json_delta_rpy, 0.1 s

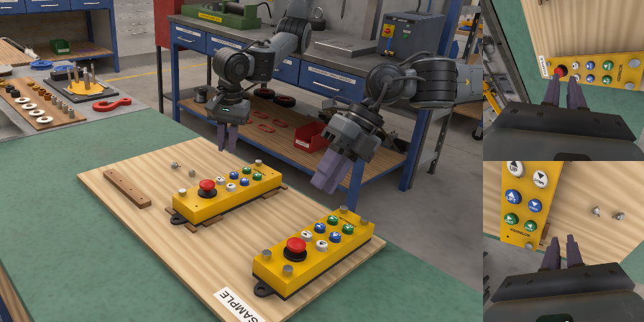R 449 -11 103, 1 -1 -100, 70 -71 1, 16. L 429 330 173, 53 1 -85, -84 16 -52, 18. Base. Camera 911 820 565, -46 -75 -47, -87 50 5

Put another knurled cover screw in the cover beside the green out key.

{"right": {"position": {"x": 18.0, "y": -15.1, "z": -3.2}, "rotation": {"roll": 0.0, "pitch": 0.0, "yaw": 7.4}}}
